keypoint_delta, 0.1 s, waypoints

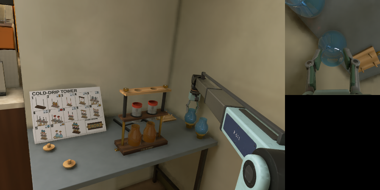R 399 532 1341, 0 100 0, -100 0 6, 51. Camera 1433, 3 32 95, 100 -9 0

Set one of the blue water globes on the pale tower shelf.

R484453489488500500513500499
